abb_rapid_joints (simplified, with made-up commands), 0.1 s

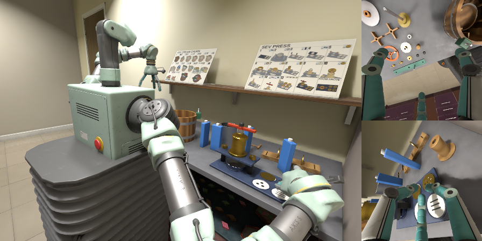R joints 128 135 -115 113 -92 55 -54, 323 -574 866, 89 15 -42, -42 -8 -91, 17, tips 0 -16 147, 14 9 147, -14 8 147. L joints 133 42 -114 80 -105 127 -101, 502 307 1094, 0 0 -100, 0 -100 0, 142, tips 0 82 147, 71 -41 147, -71 -41 147. Torso joints 248. Base. Camera -304 -548 1213, 77 57 -28, 60 -80 4
T_ROB_R: MoveAbsJ [128.1,135.0,-115.1,113.1,-91.5,54.6,-54.0], v10, fine, tool0;
T_ROB_R: g_MoveTo 17.0;
T_ROB_R: Set_thumb [0.0,-16.4,146.7];
T_ROB_R: Set_index [14.2,8.6,146.9];
T_ROB_R: Set_middle [-14.4,8.3,146.5];
T_ROB_L: MoveAbsJ [133.0,41.6,-114.4,79.8,-105.4,126.7,-100.6], v10, fine, tool0;
T_ROB_L: g_MoveTo 142.1;
T_ROB_L: Set_thumb [0.0,82.0,146.6];
T_ROB_L: Set_index [71.1,-41.1,146.5];
T_ROB_L: Set_middle [-71.1,-41.0,146.5];
Set_torso [247.9];
Set_base [0.0,0.0,0.0];

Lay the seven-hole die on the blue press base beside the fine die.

T_ROB_R: MoveAbsJ [126.8,133.5,-114.7,114.0,-94.5,54.6,-49.1], v60, fine, tool0;
T_ROB_R: g_MoveTo 26.9;
T_ROB_R: Set_thumb [0.0,-24.4,146.7];
T_ROB_R: Set_index [21.2,12.6,146.9];
T_ROB_R: Set_middle [-21.4,12.3,146.5];
